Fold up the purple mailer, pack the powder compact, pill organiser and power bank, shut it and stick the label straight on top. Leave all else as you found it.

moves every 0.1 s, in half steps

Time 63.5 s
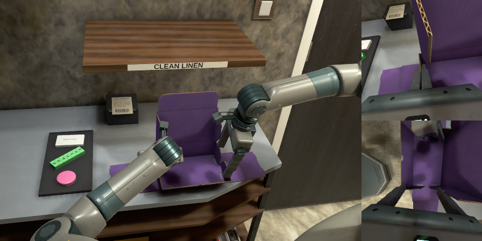C536 R546681459485597518489480597105e639602461 L491697471485574565598500522002e448660362

hold
R503500495506504500509 L501510498
R508492483513508501500 L501516498
R515490469517514502511 L501518498
R522494457521518501500
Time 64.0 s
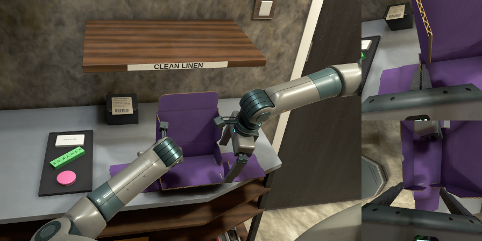C536 R548680456485595526495473596125e638600461 L491697471485574566598500522002e448660362

R522516464516516500500
R514540480510508500500
R503544505504500499493
R493526531502498500500
R486502549500496500489
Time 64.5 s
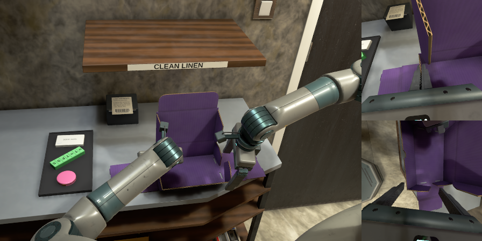C536 R549686455487593533499467594108e636603461 L491697471485574566598500522002e448660362

R481488556496496499500
R483488554494496500500
R487498540496496501500
R492508525
R495514514
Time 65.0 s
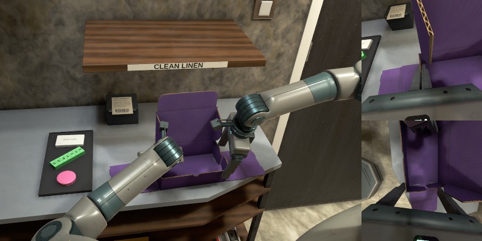C536 R547685464486595529496470595108e637603461 L491697471484574565597500524002e448660362

R495518505502496501500
R494522501502490501500
R494518500502488501500
hold
hold
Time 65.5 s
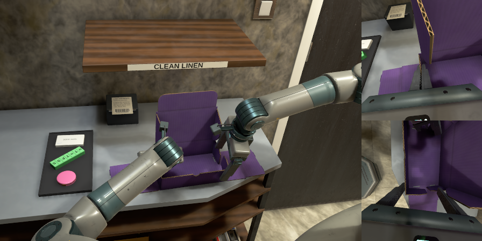C536 R546688465484594529491469595107e638606461 L491697471484574565597500523002e448660362

R500502498500498500500
hold
hold
hold
R501488506491500498507
R502478510484500496500
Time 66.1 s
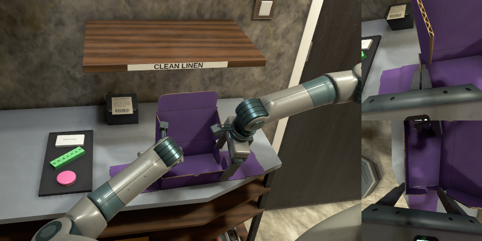C536 R546688464484595528490470595115e638605461 L491697471484574565597500524002e448660362

R503482512485502498500
R501498506491500498500
R498512500498496499500
R498518500500492500500e496508501
Re498504500
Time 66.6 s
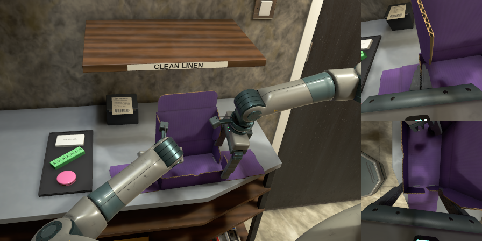C536 R546687466485596522488476596114e638605461 L491697471484574565597500524002e449660362

R498514500500496500500
hold
hold
hold
R500512500496498499494
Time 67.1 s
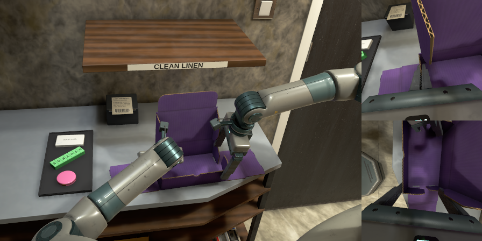C536 R545687466484596523487475596114e638604461 L491697471484574566597500524002e449660362

hold
R502512500496500499500
hold
L503518495498504500533
hold
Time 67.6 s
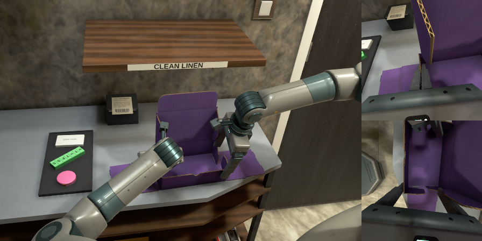C536 R545687466484596523485474596111e638604461 L491697471484574566597500523002e449660362

hold
hold
L510516500
L508504500495500497500
L508494498491496496500
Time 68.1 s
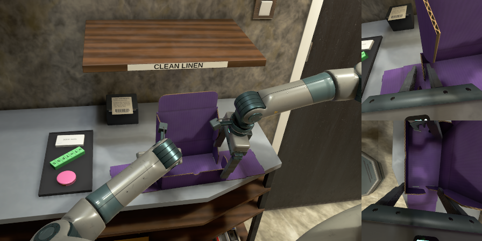C536 R545687466484596523486474596109e638604461 L490697471484573566597500523034e448660361

L512490483484496496500
L514492466478498495500
L512494450474500494500
L514500447473500492500
L511506460480500495500
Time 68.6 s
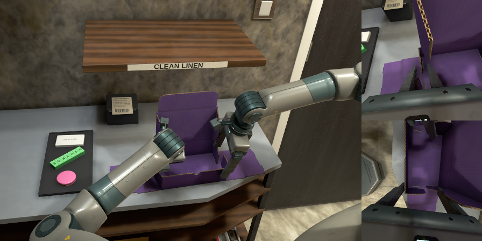C536 R545687466484596523486474596109e638604461 L493696464486583554597500525035e448657364

L507512478489500497500
L503520489
L500526494
L501524496498500500500
R501512498496500499493
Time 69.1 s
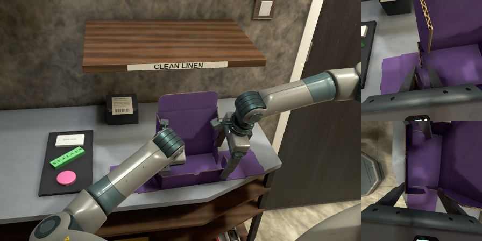C536 R545687466484596523486474596109e638604461 L493697461487585551597500525035e448657364

hold
hold
hold
L501524496496500499479
hold
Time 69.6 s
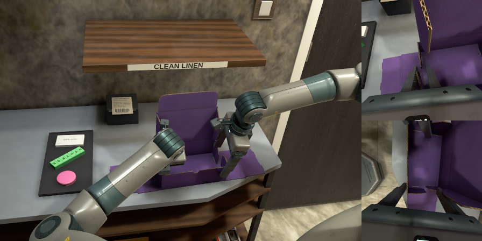C536 R545687466483596524486474596103e638604461 L493697461487585551597500525017e448657364

hold
L501526496
L501526496496500499484
hold
hold
hold
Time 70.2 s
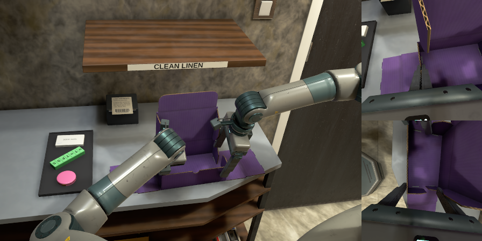C536 R545687466483596524486474596103e638604461 L494697461487585550597500525002e448658364

L499528496
L501532496
L501536496
hold
hold
L498500500500500500500
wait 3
R503512495495500497500 L501498498
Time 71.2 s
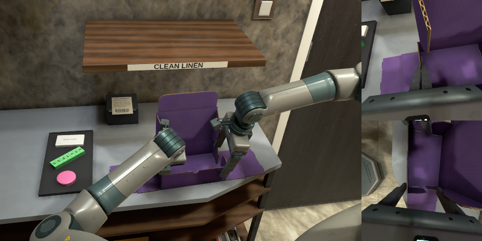C536 R545687466483596524486474596103e639604461 L494697461487585550597500525002e448658364

hold
hold
hold
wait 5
L500498500500500500512
hold
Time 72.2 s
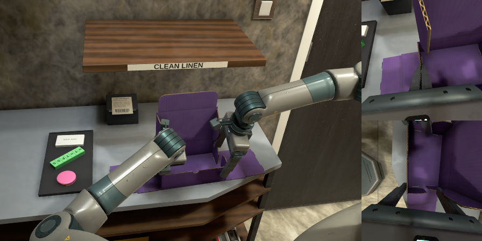C536 R545687466484596524486474596103e638604461 L494697461487585550597500525002e448658364

hold
hold
R503512495496500499495
L501500498
hold
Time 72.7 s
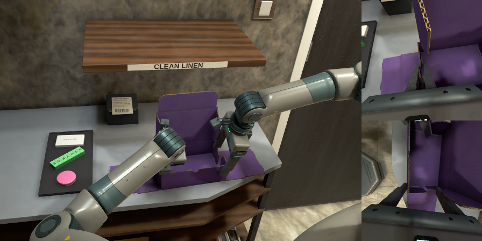C536 R545687466484596524486474596099e638604461 L493697461487585550597500525014e448657364

R503512495
hold
hold
L500498500500500500486
hold
hold
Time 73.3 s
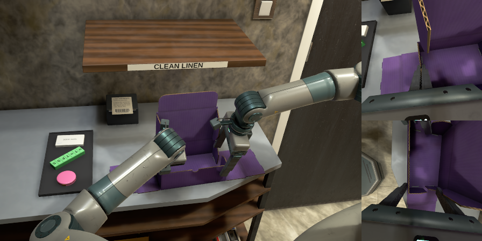C536 R545687466483596524486474596099e638604461 L494697461487585550597500525002e448658364

hold
L500508498
L501524496498500499500
L500536494
hold
hold
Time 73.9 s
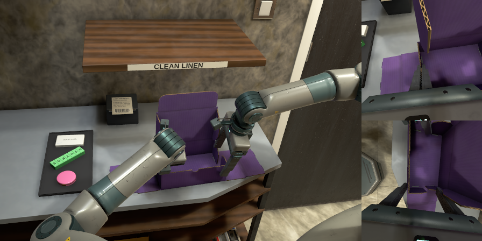C536 R545687466483596524486474595098e638604461 L494697461487586550597500525002e449658364

hold
R508488492495500497518
R520468491495502497507
R551454498495516497500
R579456503493530498487
R587470509491540498500 L500536494
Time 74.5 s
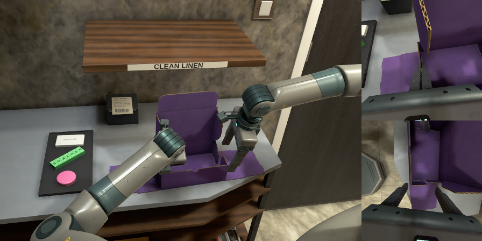C536 R553681466486596523493476597092e645601460 L494697461487586550597500526002e449658364

R573484511492542502486e555488490
R555494513493542504500
R542502512493542506487
R536506514494542508500
R532508513494542508487
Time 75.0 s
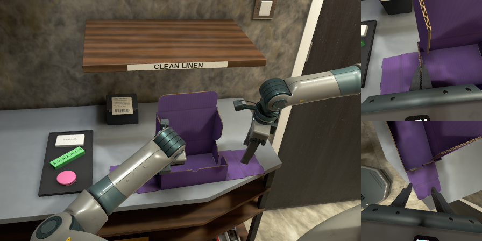C536 R566680468490597521526482595065e656600458 L494697461487586550597500526002e449658364

R530508513494542508500
R530510513494542510487
R530510513494542510500
R528510514494542510487
R528508514492542510500
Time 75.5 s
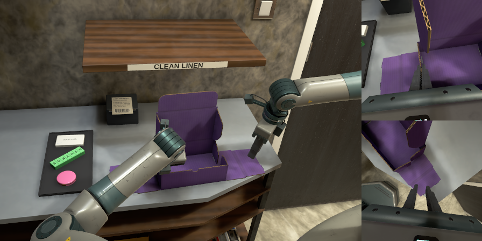C536 R573682471489597519556490582026e664603457 L494697461487586550597500526002e449658364

R528510514494540510489
R528512514494540508500
R529514515496540507493e523504492
R529516517495542505500e519504493
R530522519497542505500
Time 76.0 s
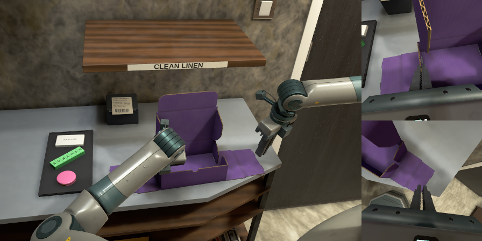C536 R580685475489598519579497561007e670605455 L494697461487586550597500526002e449658364

R531526523499542502500
R531532525498542500493
R531536525500544498500
R531536523500542498500
R521524517500528498500
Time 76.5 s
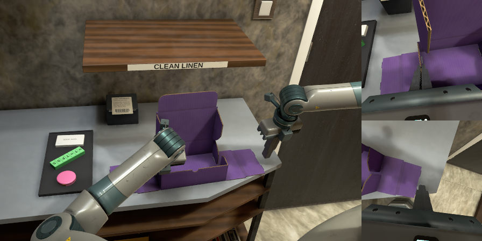C536 R587692480495598520595499531000e673610454 L494697461487586550597500526002e449658364

R510512508500514500500
hold
hold
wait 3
R496498501
hold
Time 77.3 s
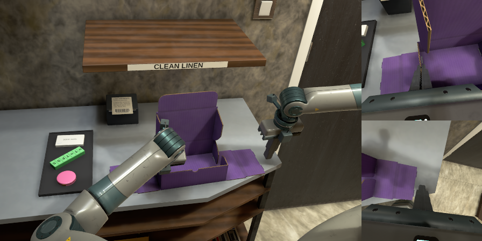C536 R588694481496598520597499525000e673610454 L494697461487586550597500526002e449658364

hold
hold
R489522499500500498500
R481542499501500496500
R472542495
R469522493
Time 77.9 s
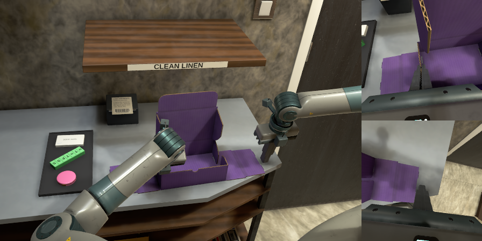C536 R586699481498598520597497525000e669613456 L494697461487586550597500526002e449658364

R474504494
R480500495
R485494498499500504500
R485486498
R485476498498498509500
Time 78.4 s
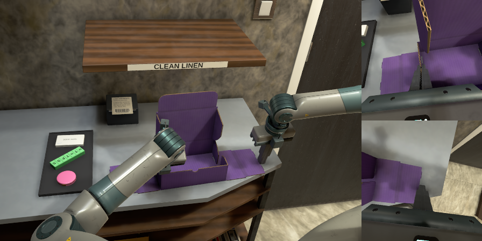C536 R584699481498598521597496525000e667613457 L494697461487586550597500526002e448658364

R484468496497498513500 L501536496498502499500
R480464495498500515500
R478462493498500515500
R471462491497500511500
R471464493496498509500e502484500 L500536494
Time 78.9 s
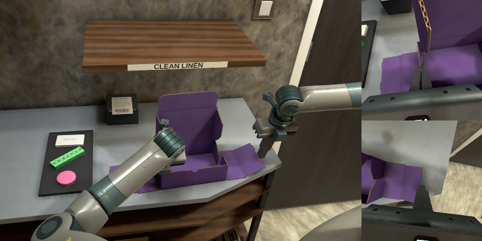C536 R582691480491598519597504525000e670611455 L494697461487586550597500525002e448658364

R500486500499498502500e509490496
R529512507501500498500e527502491
R539548509502500493500e519522493
R524564506502500491500e500528502
R498554499e480524509
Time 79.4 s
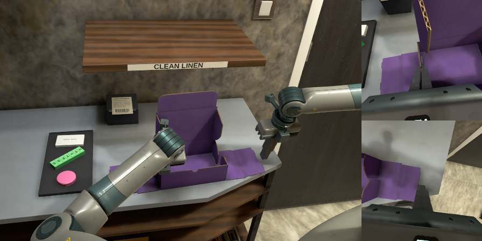C536 R586696481493598519597502526000e672612455 L494697461487586550597500525002e448658364

R476524494e469510510
R475496492500500502500e487500505
R482480494498500509500e506498499
R480468495496500516500e520492491
R478466493495500520500
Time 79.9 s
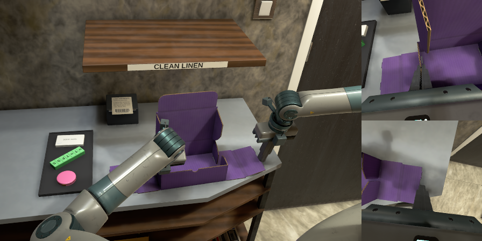C536 R583696481491598519597504525000e671612455 L493697461487586550597500525002e448657364

R476468494495500522500
R469466491494498524500
R457472486496498524500
R446480481496500524510
R443488471497500521507
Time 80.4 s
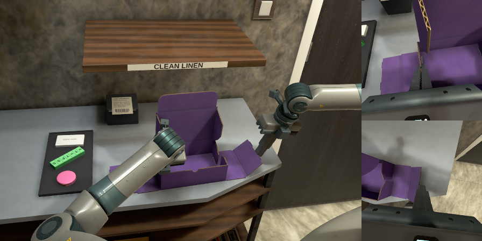C536 R578689479476596516595520525009e676612453 L493697461487586550597500525002e448658364

R449492468499500519521
R455474468498500523500
R451462471497498530539
R443454477498500532500
R440464482499500529515e506506499
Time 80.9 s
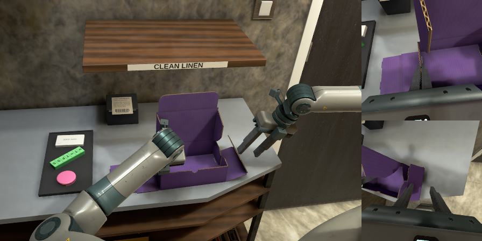C536 R567683473459590515590537523057e678614452 L494697461488586550597499524002e448658364

R425480480499502527500e482510509
R409492475500502523491 L499536494496498501500
R399504474502502516500
R401508475504502509500
R430510483
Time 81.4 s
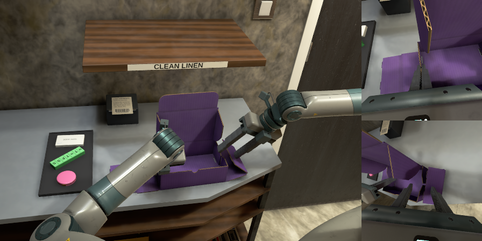C536 R548681468446583516584550522062e669617456 L494697461488586550597500524002e448658364

R465504490502502501500
hold
R498500499
hold
hold
hold
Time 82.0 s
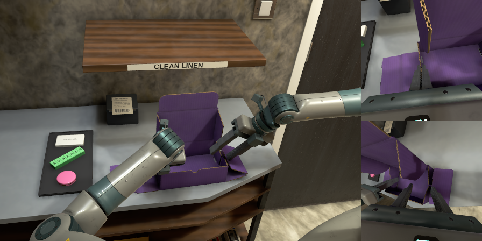C536 R544682467446582518584550522062e665618457 L494697461488586550597500524002e448658364

R535488510500498490494
R575476520499498478470
R606470529500498467500
R613476529502498460478e530444488
R613482529503496456500e518448491
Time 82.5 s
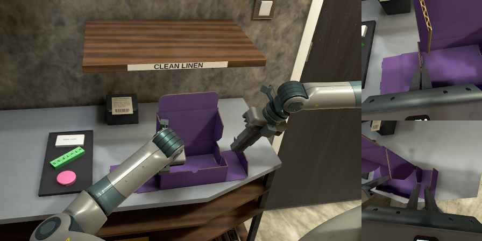C536 R559678471460590517590536523010e671611455 L494697461488586550597500524002e448658364

R611492532503496454496e509454494
R603524532501498456500e503478497
R593560534503500462495e500504500
R581588535504500466500e495520503
R571594536503500472500
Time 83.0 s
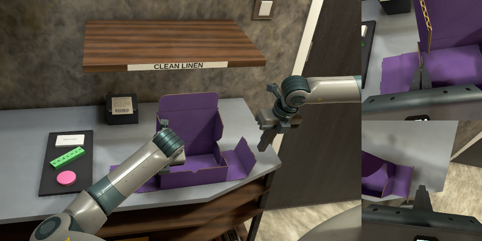C536 R582685479488597519596507526000e673607454 L494697461488586550597500524002e448658364

R547568523503500481500
hold
hold
hold
hold
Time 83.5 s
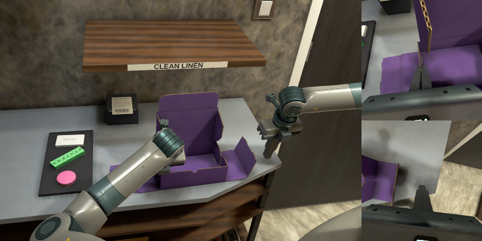C536 R588693482496598521597498526000e672610455 L494697461488586550597500524002e448658364

R496524491500502498500
R491544482499504496500
R481542480
R474520486
R475504492
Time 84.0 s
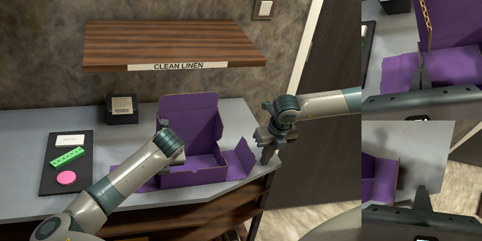C536 R585699479498598520597497524000e668613456 L494697461488586550597500524002e448658364

R480500495
R489494499500500502500
R494486500501500504500
R498478499500500508500
R498472499498500509500
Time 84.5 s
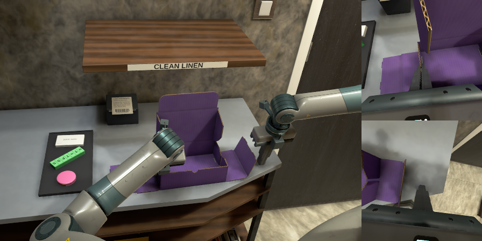C536 R583697478496598521597499524000e668612456 L494697461488586550597500524002e448658364

R494468500497500511500
R487464497497500511500
R481462497498500509500
R480464495498500507500
R509486502500500500500
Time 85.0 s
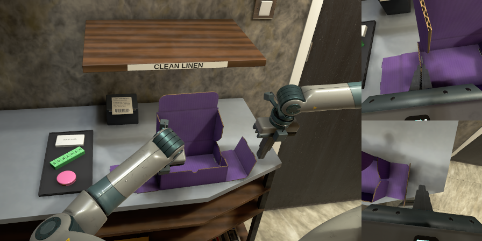C536 R580690478489598519597507524000e671610455 L494697461488586550597500524002e448658364

R539514509500500494500e521500493
R544546512501500489500e516512496
R526566506501500489500e495522503
R496554499
R476528496
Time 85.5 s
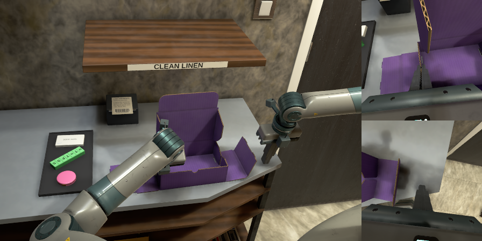C536 R586698479494598519597501524000e672613455 L494697461488586550597500524002e448658363

R474494496500500502500
R483480496500500508500
R489470497497500513500
R489468497496500517500
R483468496495500520500
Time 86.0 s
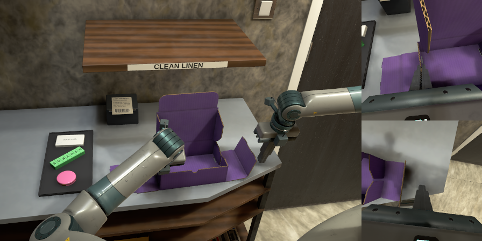C536 R582695478488598518597507524000e673612454 L494697461488586550597500524002e448658363

R476470494495500522500
R467476490495500522500
R457480484495500520510
R455486476499500519507
R458484471501502518524
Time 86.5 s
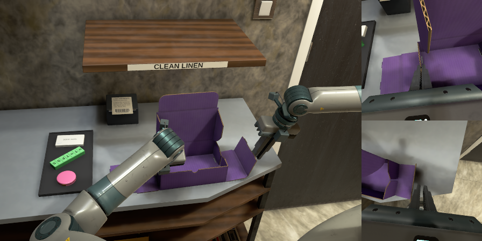C536 R575689475473595515594523523004e676613453 L494697461488586550597500524002e448658363

R461470475500502523500
R456454482499502527540e516496492
R449452484497502530527
R438464485499502529525
R423482482501502527500
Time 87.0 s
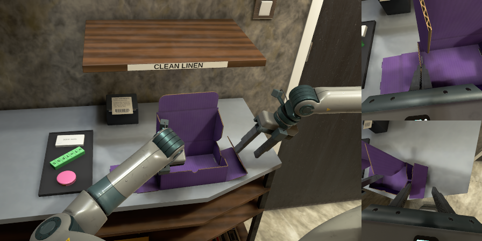C536 R565681471455588515588542521071e679614452 L494697461488586550597500524002e448658364

R410496479501502522491
R399504476503502514500
R402510477504504507500
R430508483
R465504490e468502510
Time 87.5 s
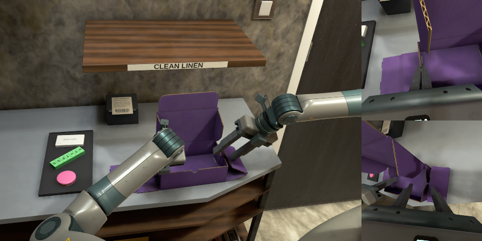C536 R545682466447583518584550520062e666618457 L494697461488586550597500524002e448658364

R491500496500500502500
R498500499
hold
hold
hold
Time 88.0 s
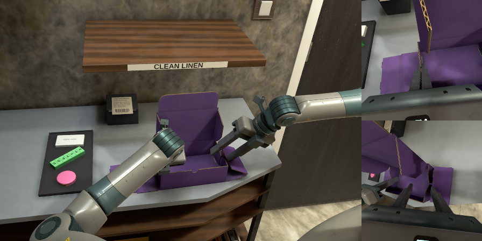C536 R544682466446582519584550521062e665618457 L494697461488586550597500524002e448658363

hold
R537488509500498490494
R577476520499498478470
R606470527499498465500
R614474527500498459478
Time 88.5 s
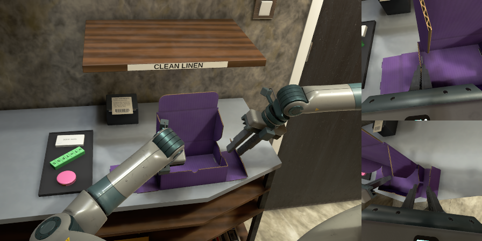C536 R558678469458589518590538521017e670613456 L494697461488586550597500524002e448658363

R614482527501496454500e520448491
R613492529503496454496e515456492
R603524532504498458500e507478496
R593558534503500462495e502502500
R583588535502500467500e497520503
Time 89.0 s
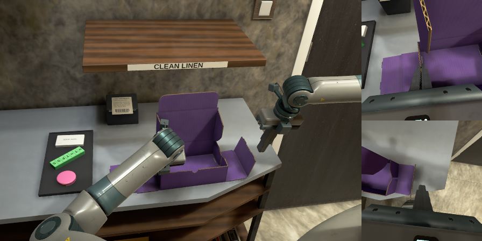C536 R581683476486597519597509524000e673606454 L494697461488586550597500524002e448658363

R570594534503500472500
R547568521503500481500
R521532511
hold
hold
hold
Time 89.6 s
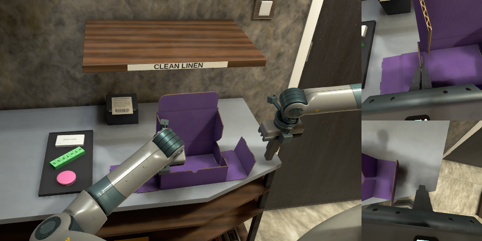C536 R589693480497598520597498524000e673610454 L494697461488586550597500524002e448658363

R494524500500500498500
R487542499
R478542495501500498500
R472520495501500498500
R474504494
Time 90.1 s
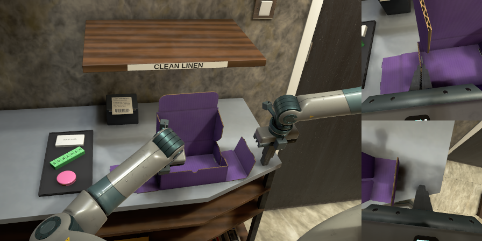C536 R586699479498598521597497524000e669613456 L494697461488586550597500524002e448658363

R480500495
R489494497499500502500
R496486499499500504500
R496478499498500509500
R496472499498500509500
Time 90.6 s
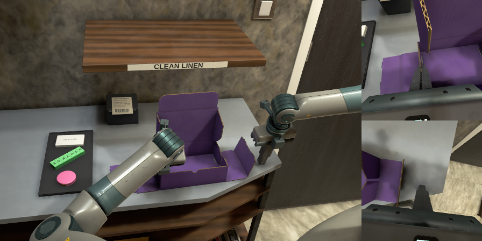C536 R583697478496598520597499524000e668612456 L494697461488586550597500524002e448658363

R494468500499500511500
R489464497497500511500
R481462497
R481466497498500507500
R507486502500500500500
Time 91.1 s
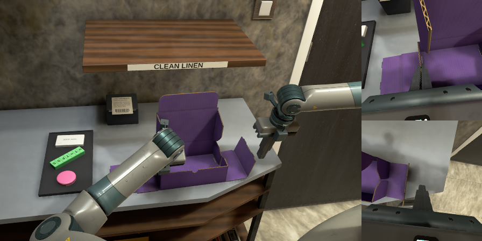C536 R581690478489598518597506524000e671610455 L494697461488586550597500524002e448658363

R539512509500500494500e525498492
R544546512501500489500e513510495 Le505514497
R526566506503500489500
R496556499
R476526496
